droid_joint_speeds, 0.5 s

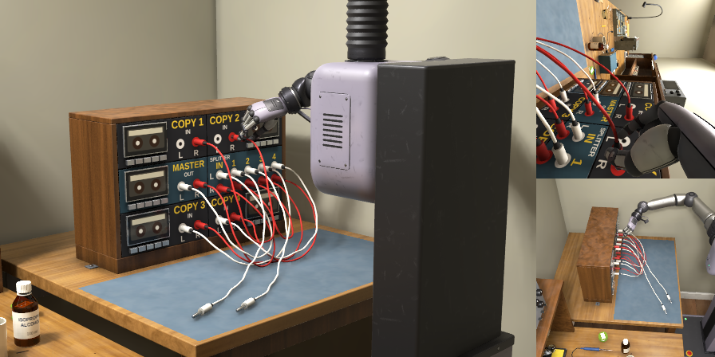R joints 101 69 73 86 148 42 68, 588 -228 1067, 65 16 -74, -1 98 21, 9, tips 14 25 104, 12 55 106, 6 37 55, -8 35 49. Torso joints 823. Base. Camera -802 1023 1334, 71 -68 -19, -69 -72 0

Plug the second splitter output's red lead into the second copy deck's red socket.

[0.00, 0.00, 0.00, 0.00, 0.00, 0.00, 0.00, 0.94, -0.002, 0.006, 0.000, 0.001, -0.008, -0.002, -0.002, -0.001, 0.011, 0.000, 0.000, 0.007, 0.000, 0.000, 0.000, 0.000]
